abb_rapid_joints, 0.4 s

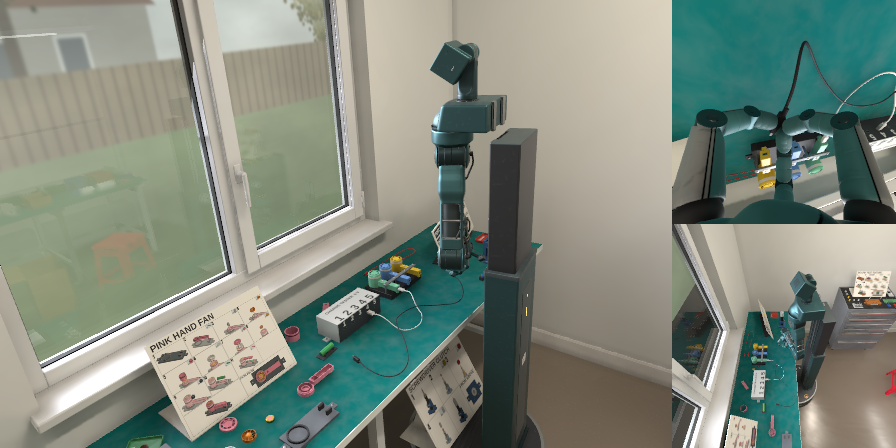R joints 73 -19 122 -12 -88 -128, 161 -176 848, 27 25 -93, 52 78 36, 5, tips 0 -17 137, 7 4 134, -7 4 134. Torso joints 764. Base. Camera -493 1473 1803, 55 -75 -37, -83 -55 -10
MoveAbsJ [72.8,-18.6,121.5,-12.2,-87.7,-127.9], vmax, fine, tool0;
g_MoveTo 5.1;
Set_thumb [0.0,-17.1,137.4];
Set_index [6.6,3.8,134.1];
Set_middle [-6.8,3.9,133.5];
Set_torso [763.9];
Set_base [0.0,0.0,0.0];

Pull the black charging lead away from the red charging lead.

MoveAbsJ [49.8,-14.3,104.5,-34.4,-78.1,-106.3], vmax, fine, tool0;
g_MoveTo 0.0;
Set_thumb [0.0,-3.2,127.4];
Set_index [-0.4,-0.7,128.3];
Set_middle [-1.8,-0.1,129.3];
Set_base [-0.2,0.0,0.0];
